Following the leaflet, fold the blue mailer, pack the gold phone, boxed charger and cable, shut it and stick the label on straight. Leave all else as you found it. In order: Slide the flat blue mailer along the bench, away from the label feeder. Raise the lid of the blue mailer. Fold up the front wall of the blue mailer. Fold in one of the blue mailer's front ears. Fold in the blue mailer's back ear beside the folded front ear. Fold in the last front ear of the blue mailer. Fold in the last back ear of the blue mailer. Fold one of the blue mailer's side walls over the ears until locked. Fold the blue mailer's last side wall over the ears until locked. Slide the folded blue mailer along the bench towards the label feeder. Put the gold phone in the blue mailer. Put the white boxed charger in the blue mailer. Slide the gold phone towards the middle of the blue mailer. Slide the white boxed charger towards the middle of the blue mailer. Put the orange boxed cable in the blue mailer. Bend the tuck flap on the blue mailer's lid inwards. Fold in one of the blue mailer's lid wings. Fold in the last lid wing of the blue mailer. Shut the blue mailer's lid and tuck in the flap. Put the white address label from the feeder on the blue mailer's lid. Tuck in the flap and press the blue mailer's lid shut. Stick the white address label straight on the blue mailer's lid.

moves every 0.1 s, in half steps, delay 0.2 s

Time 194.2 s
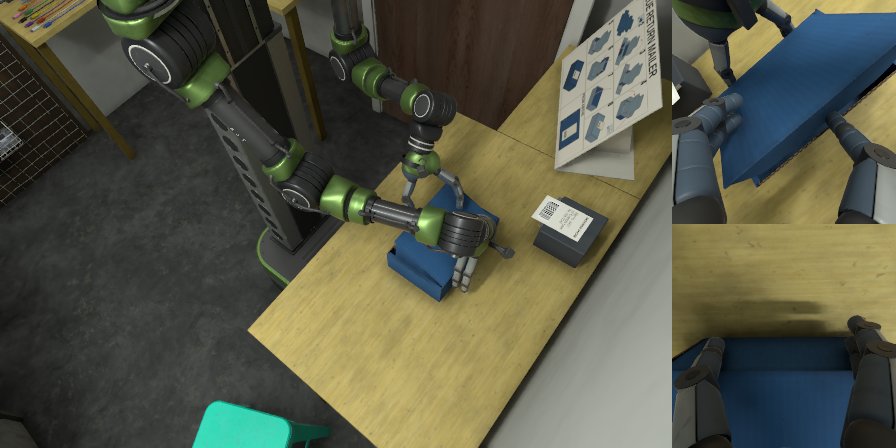C559 R551760373508600494439500421126t500425645i512573647m488574646e458705402 L530744403528571436405529491090t500555645i512449647m488446646e484719510

L489512512498504520500t500495501i500503500m500507501
Rm500499500 L491510511500504521500t500499500i500499500m500504501
L494510508498502523500t500501500
L495510504498502523500m500504501
R498498501 L497510503498502523500m500505501
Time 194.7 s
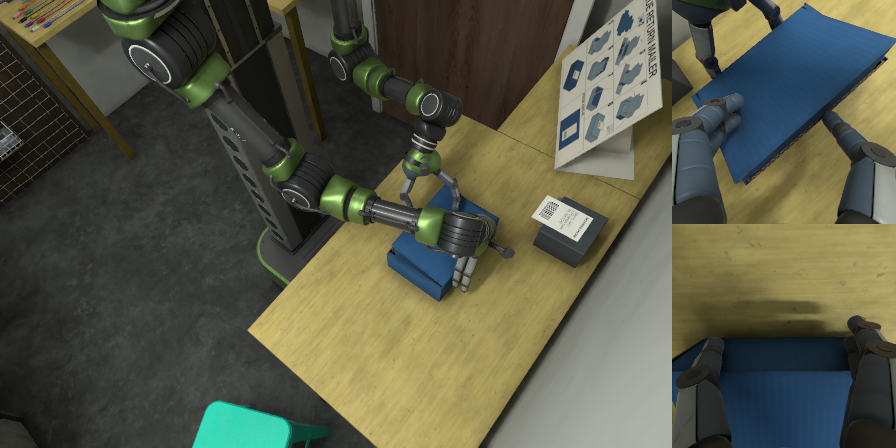C559 R551760373508600494439500420126t500424645i512573647m488573647e458705402 L528747404517573434402517494088t500552646i512449647m488445646e484719509

Rt500501500 L500510503497502521500m500506501
L500512503498502520500m500507500
Rm500501499 L500512503498500520500
L498510501500500516500m500506500
hold
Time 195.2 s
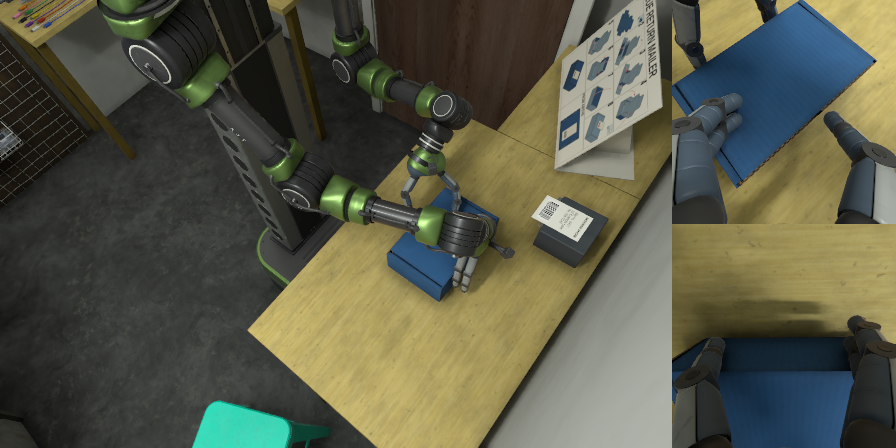C559 R551760374508600494439500420126t500425645i512573647m488573647e458705402 L528749405506574433400504495087t500553646i512448647m488448646e486719507

L498504501500500506500
hold
Rt500499500
Rm500501500 Lm500503501
hold
hold
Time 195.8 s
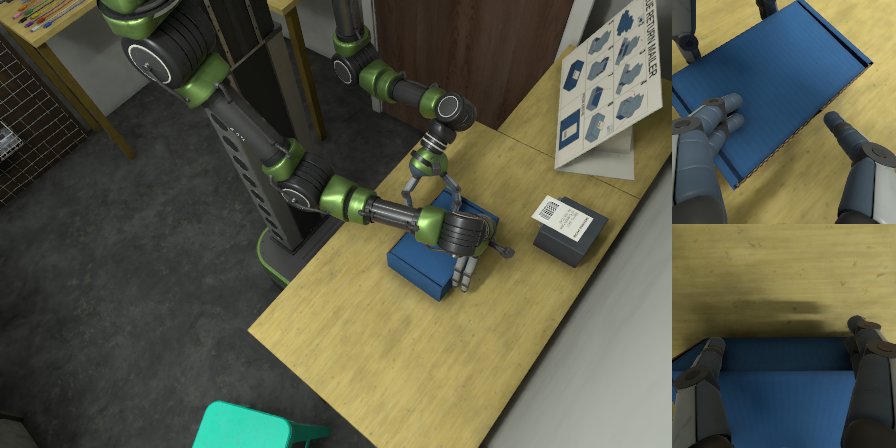C559 R551760374508599494439500420126t500425645i512573647m488575646e458705402 L528749405504574433400500495087t500553646i512448647m488449646e486719507

R495444497500502500500t500508500i500492500m500491500 L511464507501498489500t500494500i500507500m500510501
R488394489501502502500t500512500i500488500m500487500 L529430515502494475500t500489499i500511499m500513500
R460368463503504503500t500511500i500489500m500488500 L565418526502492451500t500489500i500511500m500512500
R424380436505506506500t500511500i500489500m500488500 L596436542504490431500t500489500i500512500m500512500
R384412423506508508500t500511500i500489500m500488500 L621458552508494417500t500488500i500512500m500511500
R357440422508508509500t500511500i500489500m500488500 L635470556510498410500t500489500i500510500m500505500
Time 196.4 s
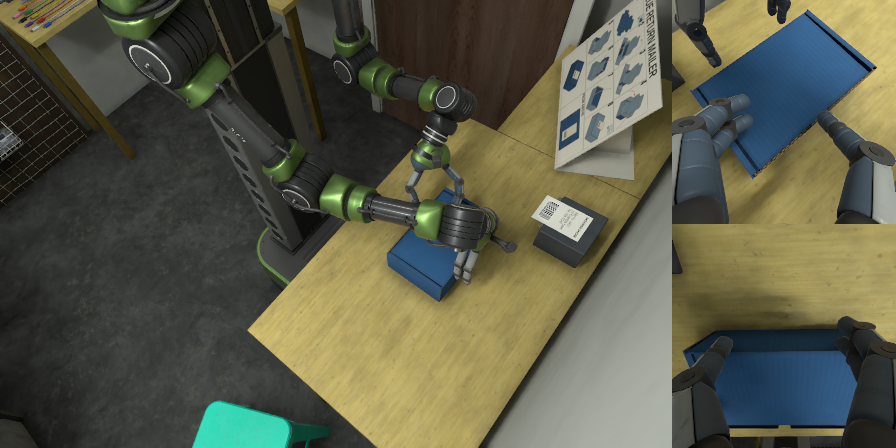C559 R548745371507600495438500421107t500437646i512561647m488561647e457704400 L534741407517573434402516492065t500542646i512459647m488461647e486719508

R341458428506508510500t500511500i500489500m500488500 L642480552514504406500t500495500i500505500m500504500
R341468434506508510500t500511500i500489500m500488500 L644494545519508405500t500497499m500503499
R382476454505506509500t500511500i500489500m500488500 L639524521526514404500t500492498i500507499m500509499
R428486475t500511500i500489500m500488500 L631556496529518404500t500496499i500503499m500502499
Rt500511500i500488500m500488500 L617584471533522409500t500501500i500501500m500499500
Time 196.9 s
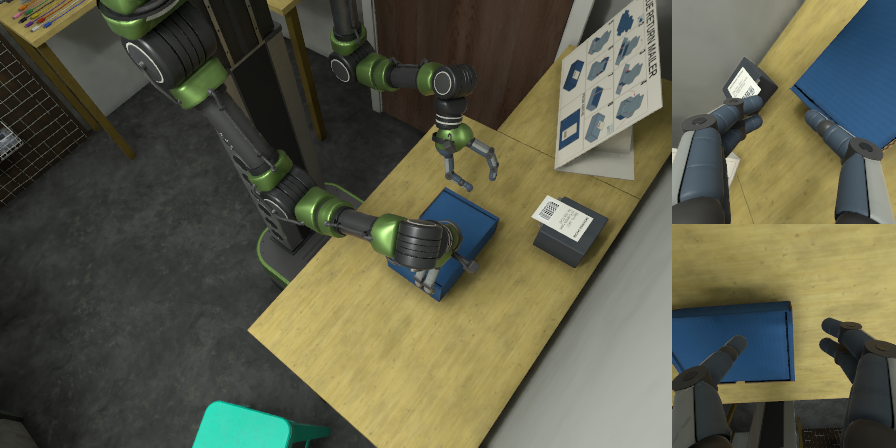C559 R521734356502600499434500425072t500454646i512544647m488542647e445709396 L562736417556555438427569496043t500531645i512470647m488471646e484719509

Rt500512500i500488500m500488500 L603594457533524419500t500504501
R497500500t500511500i500489500m500495500 L568574463524518442500t500503501i500498501
Rt500506500i500494500m500495500 L535544476515512466500i500499500
Rt500507498i500495499m500495499
Rt500518494i500487496m500485496
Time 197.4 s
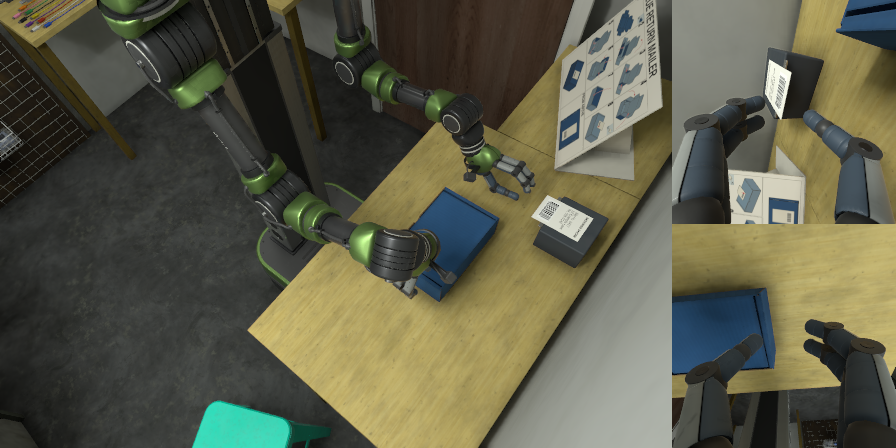C559 R515733354500600500433500425039t500471646i512527647m488528647e444709396 L583750411571533438473594519041t500530645i512472647m488472646e488719505

Rt500501500i500499500m500499500
hold
hold
hold
L500498503
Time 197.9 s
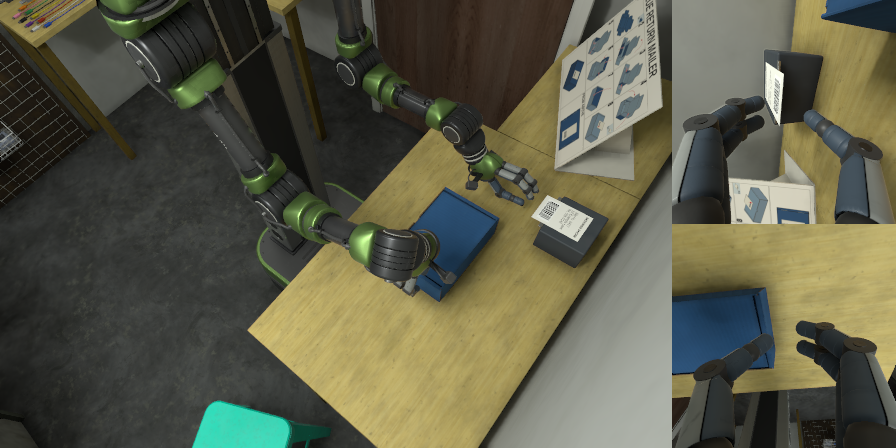C559 R515733354500600500433500425030t500476645i512523646m488523646e444709396 L584751411572531438477595521042t500530645i512471646m488472646e488719505

Ri500501500 L498498504
hold
L498498504
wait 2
L523504483t500495500i500505500m500504500
L544508465
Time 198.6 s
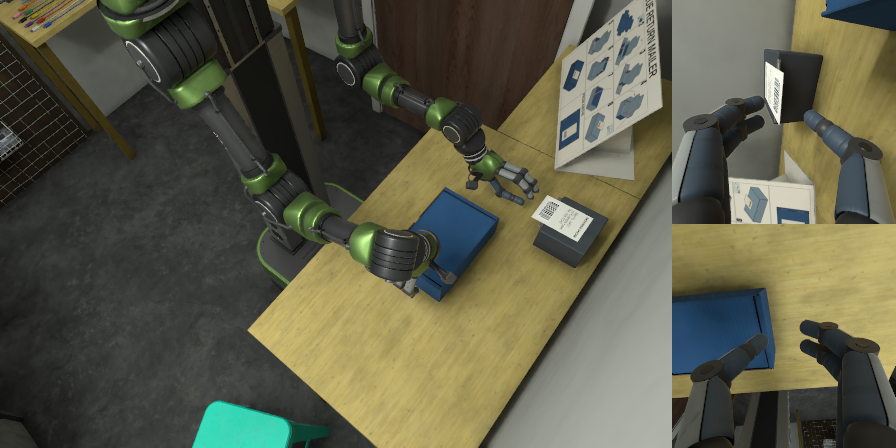C559 R515733354500600500433500425033t500474646i512525647m488524646e444709396 L584751411572531438477595521042t500530645i512471646m488472646e488719505

L550508457t500495500m500504500
L543506464t500495500i500505500m500504500
L526502478t500495500m500504500
Lt500495500i500505500m500504500
Lt500495500i500505500m500504500
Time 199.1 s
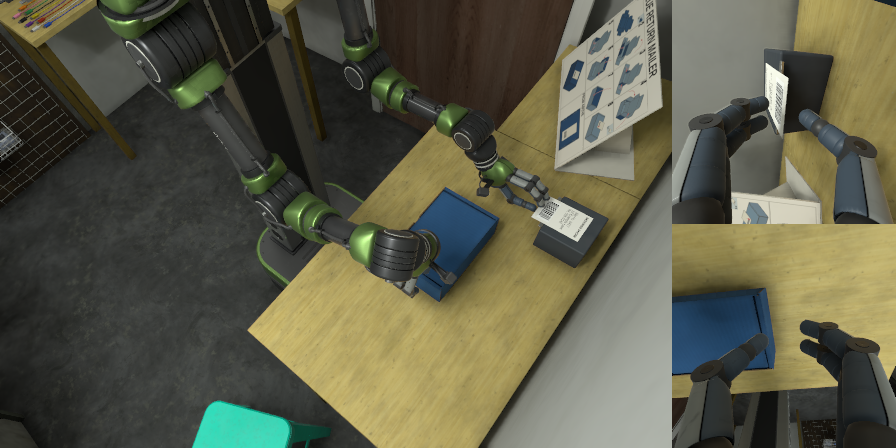C559 R515733354500600500433500425033t500474646i512525647m488524646e444709396 L591753405572531438477595521029t500523645i512478646m488477646e495718498

Lt500495500i500505500m500504500
Lt500495500i500505500m500504500
Lt500495500i500505500m500504500
Lt500495500i500505500m500504500
Lt500495500i500505500m500504500
